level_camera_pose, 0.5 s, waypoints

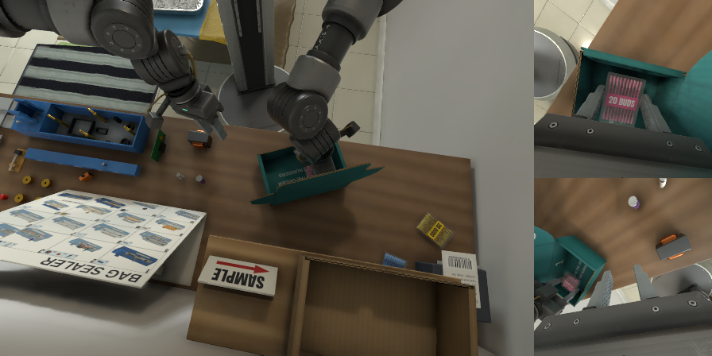R -145 539 262, 23 95 -20, -84 30 44, 36. L 128 627 206, 25 97 6, 24 0 -97, 59. Base. Camera 1456, -3 97 26, 100 3 0
R464635316523595480416530544036 L532657301525597506524500403059 B500500500

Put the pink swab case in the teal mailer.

R464635316524595480416530545036 L532664301525597506524500403073
